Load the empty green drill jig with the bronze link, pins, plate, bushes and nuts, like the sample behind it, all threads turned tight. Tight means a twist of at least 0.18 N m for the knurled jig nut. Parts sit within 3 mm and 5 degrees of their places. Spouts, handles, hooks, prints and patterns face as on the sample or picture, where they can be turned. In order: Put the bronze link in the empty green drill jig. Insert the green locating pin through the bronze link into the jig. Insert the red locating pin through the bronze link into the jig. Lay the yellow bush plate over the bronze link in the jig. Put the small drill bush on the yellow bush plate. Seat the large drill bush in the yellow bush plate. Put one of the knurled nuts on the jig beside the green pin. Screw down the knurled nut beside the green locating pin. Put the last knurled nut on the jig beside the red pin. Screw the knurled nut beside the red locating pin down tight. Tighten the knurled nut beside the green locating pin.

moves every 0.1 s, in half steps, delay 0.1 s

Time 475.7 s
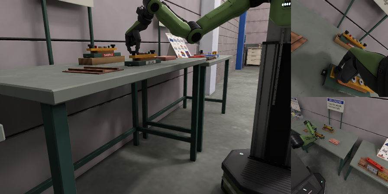C514 R485504495499600499424500565012t515528624i515564625m507545563r490543556e560483520

R502498501500502500500t508544478
hold
hold
R502498501496512505500
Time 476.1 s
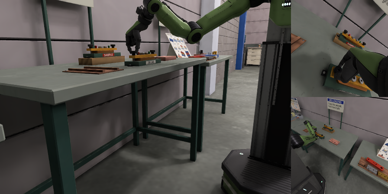C514 R485504495499600499425500566012t517528624i515564625m507545563r490543556e560483520

R502498501489524510500
R503498503486528516500
R504498502485530518500
R505498502484530521500
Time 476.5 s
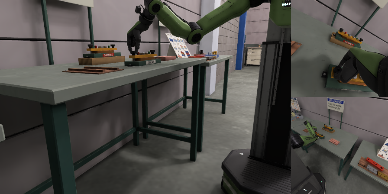C514 R485504495490599492437500578012t517528624i515564625m507545563r490543556e561484522

R505500502486526522500t504544478
R504498502491516516500
hold
hold
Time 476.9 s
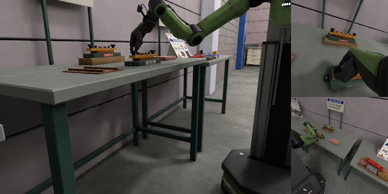C514 R485504495476596486450500586012t516528624i515564625m507545563r490543556e562486525

Rt504534486i507467484
Rt501512497i502488497
Rt500499500i500501500
Rt500498500i500502500
Rt500498500i500503500
Rt500497500i500504500
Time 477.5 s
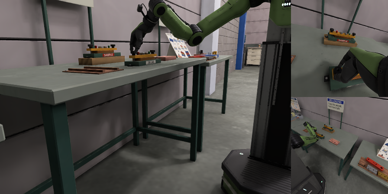C514 R485503495476596486450500586016t516524625i515566625m507545563r490543556e562486525

Rt500494500i500508500m500499505r500498504
Rt499496500i500505500m500498507r500497506
Rt499498500i500503500m499499509r500498507
Rm499500506r500499506
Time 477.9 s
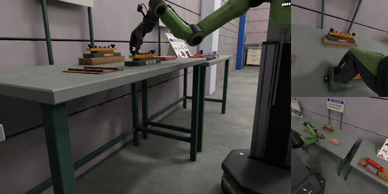C514 R485503495476596486450500586023t516520625i515572625m507543567r490541559e562486525

Rt500501500m500501504r500500504
Rt500501500r500500503
Rm500500502
hold
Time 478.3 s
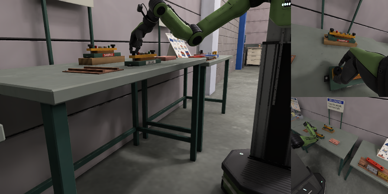C514 R485503495476596486450500586023t515520625i515573625m506543574r490540566e562486525

hold
R498500499508488488500
R495498498515472476500
R493498497521462474500
R493498497522456475500
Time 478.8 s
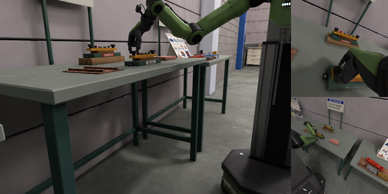C514 R485503495488599491439500579023t515520625i515573625m506543574r490541566e561484522

R495498496523448478500
R496500494527444479500
R498502495528440482500
R499500493531438485500
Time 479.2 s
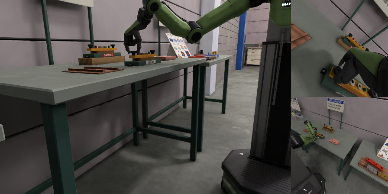C514 R485503495505599509413500550023t515520625i515573625m506543574r490541566e560482520

R500500491531436490500
R501502492534438493500
R503502493534440498500
R503502493530446501500
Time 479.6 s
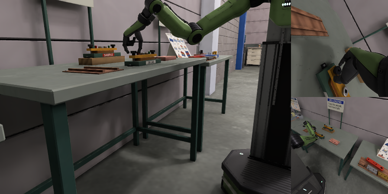C514 R484503495502594534400500505023t515520625i515573625m506543574r490541566e561484520

R502500495520466500500
R501500498
hold
hold
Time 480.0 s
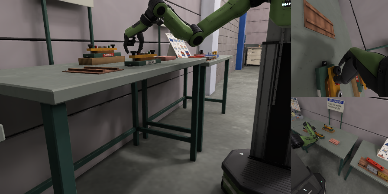C514 R484503494493589545401501484023t515520625i515573625m506543574r490541566e562486523

hold
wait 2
R471500502500496500500
R448500498500492500500
R473500477499486502500
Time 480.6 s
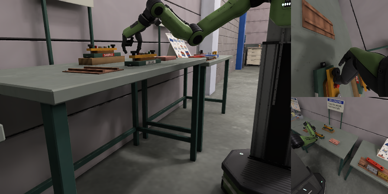C514 R481503495493589545402501483030t515513625i515573625m506543574r490541566e562486522

R514500456499484502500t500514499
R548500467499494502500t503520499
R567500497500510500500t505520498
R556500536500524500500t502507499
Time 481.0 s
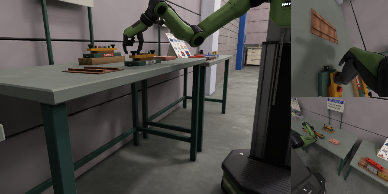C514 R487504489491589544402500478019t515524624i515573625m506543574r490541566e564488521

R524498559500530500500t500498500
R480502559501524498500t499495501
R447504548i498487499
R439498509500490500500i500490499
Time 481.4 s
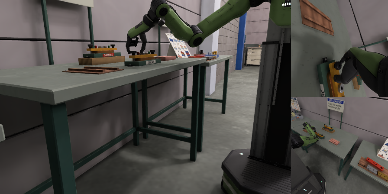C514 R486504498497589545400500493023t515522624i515576626m506543574r490541566e563487525

R447498467500474500500i500498500
R477502444500472500500t497509499
R517502439499478502500i500502500
R553498460498492504500t510515500
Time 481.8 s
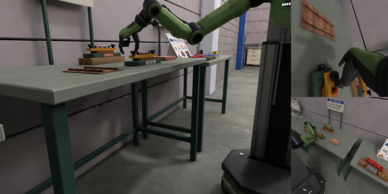C514 R479504493491589545402502478034t503509623i515572625m506543574r490541566e561484520

R572498486499508502500t516518501
R557502530501524498500t506509500
R525500560501532498500t501500500
R481500562501526498500t498496500
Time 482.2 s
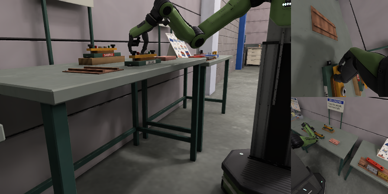C514 R490503491493589544401500485021t517525624i518578626m506543574r490541566e564489523

R446504555503512499500i496490500
R436502515500492500500i498489499
R444500468500476500500i500497500
R477502444500472500500t496509499i501500500
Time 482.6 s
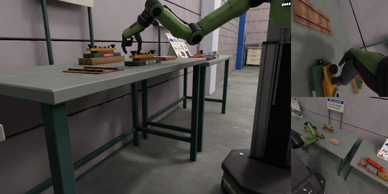C514 R480504498495589545401501488028t518514625i515572625m506543574r490541566e561485523

R517502439499476502500t500509499i500501500
R553498460498492504500t509516500
R574498487497508501500t515518500
R557500528500524500500
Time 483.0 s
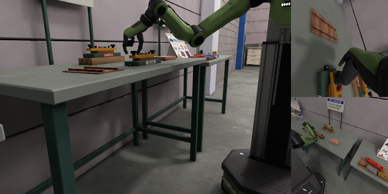C514 R487504489490589544402500478021t515522624i515573625m506543574r490541566e564489521

R526500554500530500500t501500500
R485500537501514498500t499496501
R458504514503496497500i497491500
R469500501501492498500i499489499
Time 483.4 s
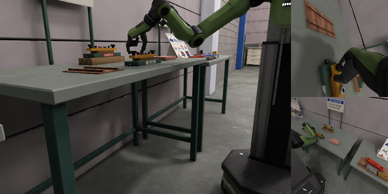C514 R487504494494589545401500487023t516523624i515577626m506543574r490541566e563488524

Ri500496500
R500500496i500499500
R502500496i500501500
Ri500501500
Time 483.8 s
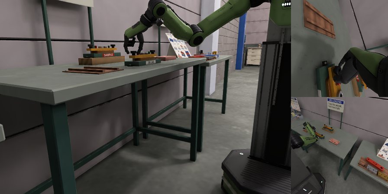C514 R484504494494589545401501485021t516521625i515572625m506543574r490541566e563486523

Ri500501500
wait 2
Rt500505500i500496500
Ri500495500
Rt500505500i500495500
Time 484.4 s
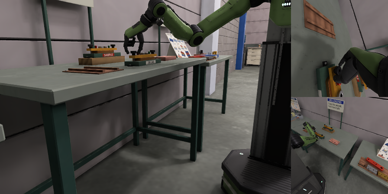C514 R485504494494589545401501485019t516523625i515571625m506543574r490541566e563487522

Rt499500500i500495500
Ri500495500
Ri500495500
Rt501518495i502484495m500500498r500500499
R500500500t503532489i505472488m500500497r500500497
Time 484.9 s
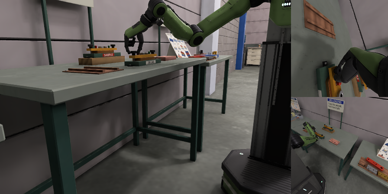C514 R484504494494589545401501485016t515524625i515566626m506543574r490541566e563487522

Rt503528491i504475490m500500497
R500496500493510501500t503528491i505475490m500500497r500500497
R498496499485522500500m500500497r500500497
R497496501483528499500t503530489i504473488m500500497
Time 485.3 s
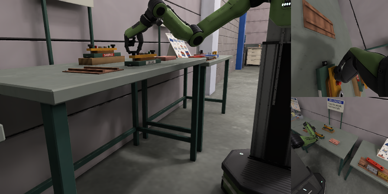C514 R484504495496591542401500490012t515527624i519564625m506543571r490541562e562486522

R499498502483530499500t505535486i500470486m500500497r500500497
R499496502482530501500t507539482i500466482m500500497
R499494506484530501500t511543479i505463480m500500497r500501497
R501494507484530501500t514547476i509461477m500500497r500501497
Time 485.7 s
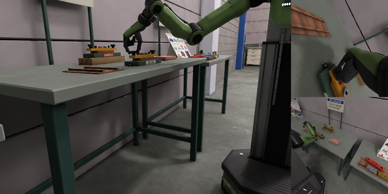C514 R484504494503595532400500509012t509526624i515563625m506543567r490541559e561484520

R501494503486528502500t513546476i508461477
R500496500492518503500m500501498r500501498
Rt515545476
hold
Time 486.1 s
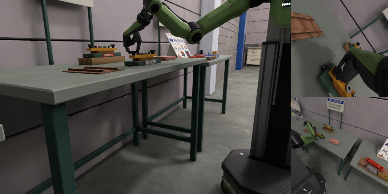C514 R484504495506597521404500527011t509528624i516563624m506544564r490542556e560483520

hold
R503492499493512501500
R503490499488524503500
R503490499492518503500t517545476i508461478m500501499r500501500
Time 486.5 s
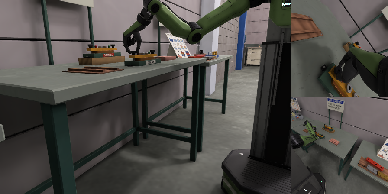C514 R484504495507598518405501532011t508528624i516563624m506544563r490542556e560483519

hold
hold
hold
R502494501494514504500
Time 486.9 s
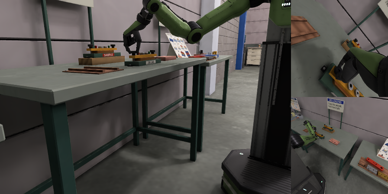C514 R484504495507599516407501537012t511528624i516564625m506545562r490543556e560483519

R503492503489524506500t516545476
R503492503491518505500
hold
Rt517545475
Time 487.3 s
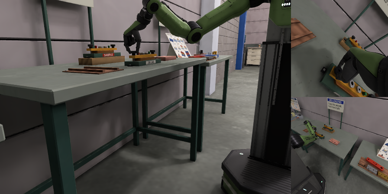C514 R484504495506599510412501547012t510528624i516564625m506545562r490543556e560482519

R502494501500502500500
hold
R502494501499504502500
R504494502494514504500t518545475
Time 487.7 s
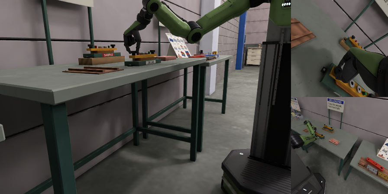C514 R484504495506599509412501547012t511528624i516564625m506545562r490543556e560483519

R503494503490522507500
R503494503493518506500
hold
hold
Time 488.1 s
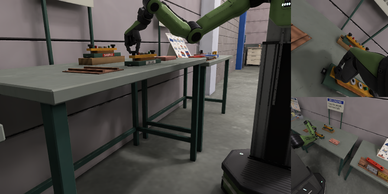C514 R485504495503600504417500556012t513528624i516564625m506545562r490543556e560483520

R503494503494516504500
R504494506490526508500
R504494506492520507500
hold
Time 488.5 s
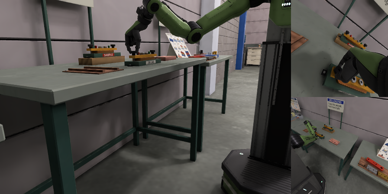C514 R485503495500600499424500565012t514528624i516564625m506545562r490543556e560483520

hold
R503498499500500500500
hold
R502498501
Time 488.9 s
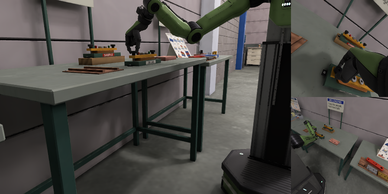C514 R485504495500600499423500564012t514529624i516565625m506545562r490543556e560483520

hold
Rt515540480i507464482
Rt507518495i501484495
Rt500499500i500501500
Rt500498500i501502500
Rt501498500i501503500
Rt501497500i501503500
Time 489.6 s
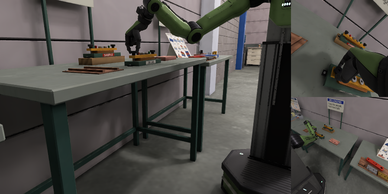C514 R485503494499600499424500565015t513526624i516567625m506545562r490543556e560483520

Rt501492500i500507500m500499504r500498504
Rt501494500i499506500m500498507r500497506
Rt501497500i499502500m500499508r500497507
Rm500499507r500499506
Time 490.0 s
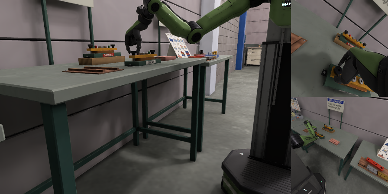C514 R485503495500600499424500565024t514520624i516574625m506544566r490541559e560483520

Rt501501500m500500505r500500504
hold
Rr500500501
Rr500500501
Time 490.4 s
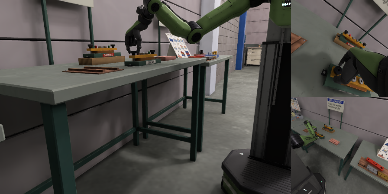C514 R485503495500600499424500565023t515520624i515573625m506543574r490540566e560483520

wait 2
R500488500500502500500
R501472503500500500500
R501460498504490500500
R502456495510476498500
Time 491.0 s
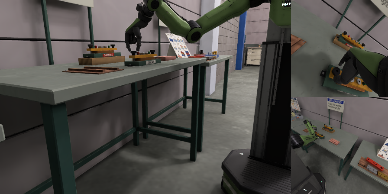C514 R485500495500600499424500565023t515520624i515573625m506543574r490540566e559482520

R505462489515464496500
R506474487518460495500
R505484485520458496500
R506488483520458496500
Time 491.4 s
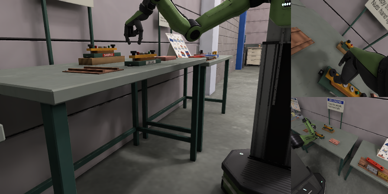C514 R486493493501599511409497542023t515520624i515573625m506543574r490540566e558480520

R507490484520458496500
R508492482521458497500
R508494482522458495500
R508494482522460495500
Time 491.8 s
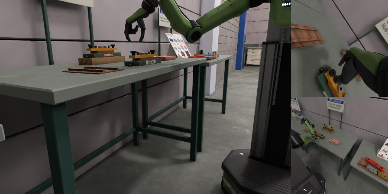C514 R487490490498596528400496507023t515520624i515573625m506543574r490540566e559482519

R507494484520464494500
R507496485518468495500
R505496489512478497500
R503498493508486497500
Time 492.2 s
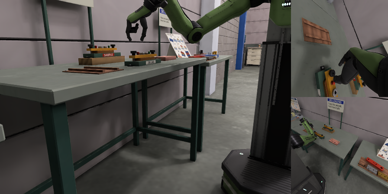C514 R489489487493591540401500484023t515520624i515573625m506543574r490540566e560483517

hold
R501500498502498501500
hold
R500500500500500500500
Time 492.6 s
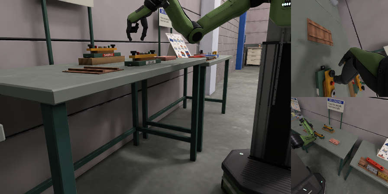C514 R489489487492591542402501480023t515520624i515573625m506543574r490540566e560483517

hold
B493500495
B479500486
B463501474
R506492511 B452501466
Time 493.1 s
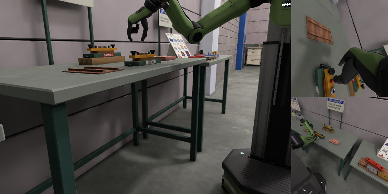C514 R491490495494590542401501483023t515520624i515573625m506543574r490540566e566483527

B448502464
R503498499 B453501468
B464501476
B479500487
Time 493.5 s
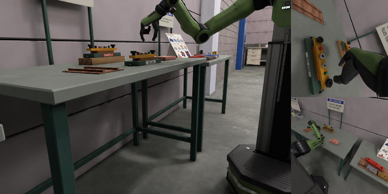C514 R505489528497591542400500492023t515520624i515573625m506543574r490540566e579483548

R495502494
R495504494
hold
R502500501
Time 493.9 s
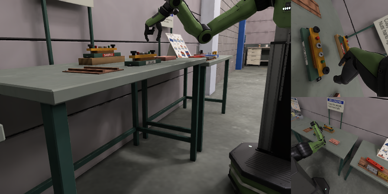C514 R509489535498591542400501495023t515520624i515573625m506543574r490540566e584483555

hold
hold
hold
hold
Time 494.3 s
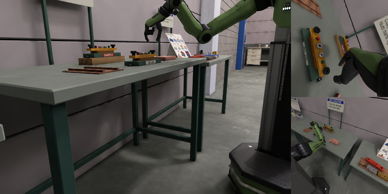C514 R509489535498591542400501494023t515520624i515573625m506543574r490540566e583483555

hold
hold
hold
R501512498502496501500
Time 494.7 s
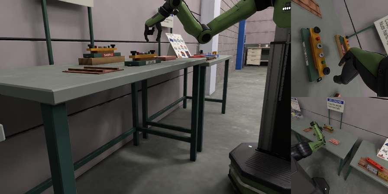C514 R509489535498591542400501494023t515520624i515573625m506543574r490540566e583483554

R501528498504494501500
R501550498508488500500
R501564496508484500500
R501556496506488500500
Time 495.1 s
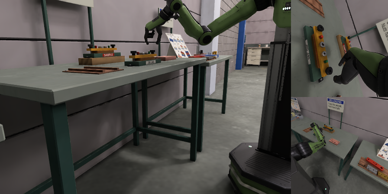C514 R509495535496589545401501490023t515520624i515573625m506543574r490540566e586486556

R501536498
R500516500
hold
R500500500
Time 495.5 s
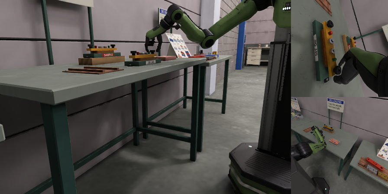C514 R509504535494588547401501484023t515520624i515573625m506543574r490540566e589490558

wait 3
R501498498
R499498498500498500500
R499498498
hold
hold
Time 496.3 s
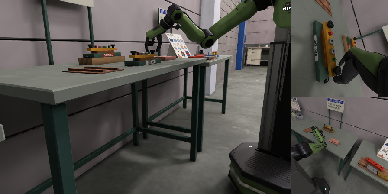C514 R509503535493588547401501484023t515520624i515573625m506543574r490540566e589490558

Rt500504500i500497500
Ri500496500
Rt500504500i500496500
Rt500504500i500496500
Rt500504500i500496500
Rt500499500i500496500
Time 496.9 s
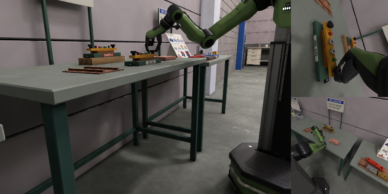C514 R509503535493588547401501484017t515525624i516569625m506543574r490540566e589490558

Ri500495500
Rt501517496i502485496m500500499r500500499
Rt503534487i505469486m500500497r500500497
Rt506545478i508459476
R502498501498502501500t506544478m500500497r500500497
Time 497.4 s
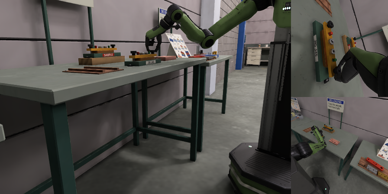C514 R509504535493588547401501484012t515527624i516564625m506543573r490540565e589490557

R499498502492512500500t506545478i508459476m500500497r500500497
R499498504486524498500m500500497
R499498504484528499500m500500497r500500497
R499498504484530499500
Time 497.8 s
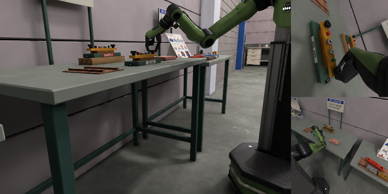C514 R509504535497590543400501492011t513528624i516564625m507544569r490540561e588489557

R498496506484530499500t509544477m500500497r500501497
R500498506485530502500
R500498506484530504500m500500497r500501498
R500498506485530502500
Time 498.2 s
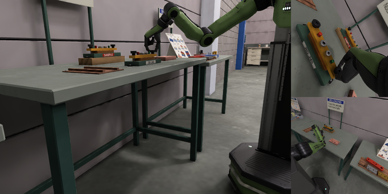C514 R509504535505595531401501514011t512528624i516564625m507544565r490541558e586487555

R500498506485530502500t510544477m500501498r500501499
R501498504486528504500
R501498504493516504500
R501498502498506501500
